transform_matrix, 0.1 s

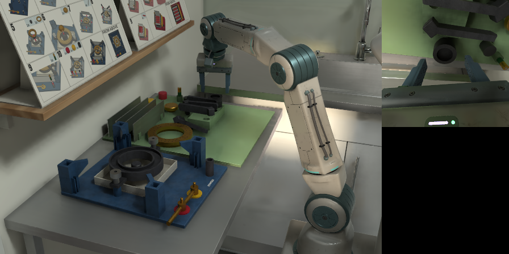R 473 -302 78, 4 -20 -98, 98 18 0, 70. Base. Camera 58 1060 623, 31 -84 -43, -94 -34 -1
matrix: -0.180 0.983 0.038 0.473 0.962 0.184 -0.200 -0.302 -0.204 0.001 -0.979 0.078; gripper: 0.070
base: 0.000 0.000 0.000

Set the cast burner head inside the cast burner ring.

matrix: -0.179 0.983 0.038 0.473 0.963 0.183 -0.200 -0.302 -0.203 0.001 -0.979 0.076
